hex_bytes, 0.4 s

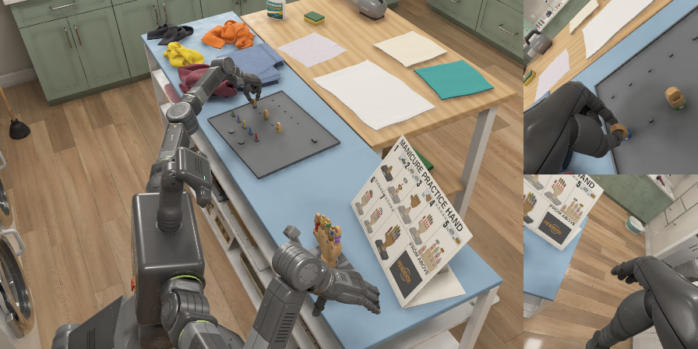R 120 974 633, 0 100 0, 97 0 24, 96, tips 15 -12 123, 21 106 124, 4 106 125, -13 107 122, -28 104 102. L -98 1246 1802, 6 100 3, -86 7 -50, 2, tips 15 -33 124, 16 -57 127, 6 -43 74, -10 -40 66, -21 -39 60. Base. Camera 1296, -4 68 73, 100 5 0

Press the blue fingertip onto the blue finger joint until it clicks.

80080080080080080000080080080080080080080080080080080080080080080081D7FB721800800800FFF80A7987D181A8667CB8018007D88018077E18098007D9800800800
